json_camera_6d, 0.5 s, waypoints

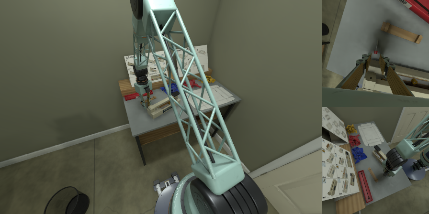R -126 -12 1037, 6 76 65, 72 -48 49, 34. Camera 792, 0 -70 -71
{"arm": {"position": [-0.126, -0.012, 1.037], "rotation": [-0.687, -0.442, 0.577, 0.724, -0.485, 0.491], "gripper": 0.034}}

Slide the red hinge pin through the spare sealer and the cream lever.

{"arm": {"position": [-0.126, 0.013, 1.062], "rotation": [-0.677, -0.452, 0.581, 0.734, -0.479, 0.482], "gripper": 0.034}}
